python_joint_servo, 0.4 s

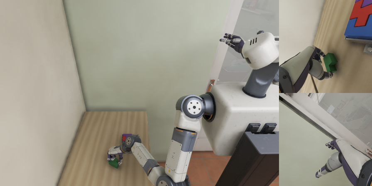R joints 70 41 -41 132 -159 74 -35, 550 -94 690, 60 79 7, 79 -61 2, 96, tips 15 -12 123, 21 106 124, 4 106 125, -13 107 122, -28 104 102. L joints -39 12 36 111 -10 -65 36, 149 583 34, -33 19 -92, -50 -87 0, 39, tips 15 -9 125, 15 -83 126, 6 -44 72, -10 -40 63, -21 -39 57. Torso joints 901. Camera -461 461 984, 82 -4 -57, -3 -100 2
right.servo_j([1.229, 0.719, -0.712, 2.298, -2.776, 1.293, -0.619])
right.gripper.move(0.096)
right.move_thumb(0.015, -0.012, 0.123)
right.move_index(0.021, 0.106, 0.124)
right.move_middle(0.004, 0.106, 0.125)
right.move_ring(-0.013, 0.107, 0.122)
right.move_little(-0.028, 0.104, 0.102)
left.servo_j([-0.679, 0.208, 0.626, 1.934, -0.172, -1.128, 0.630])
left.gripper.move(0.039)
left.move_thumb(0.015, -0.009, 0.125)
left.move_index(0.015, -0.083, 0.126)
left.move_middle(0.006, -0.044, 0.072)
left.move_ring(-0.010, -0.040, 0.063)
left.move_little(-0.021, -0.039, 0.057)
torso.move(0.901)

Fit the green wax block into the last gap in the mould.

left.servo_j([-0.703, 0.221, 0.655, 2.017, -0.130, -1.193, 0.602])
left.gripper.move(0.024)
left.move_thumb(0.016, -0.032, 0.122)
left.move_index(0.017, -0.061, 0.123)
left.move_middle(0.006, -0.044, 0.067)
left.move_ring(-0.010, -0.040, 0.059)
left.move_little(-0.020, -0.040, 0.054)
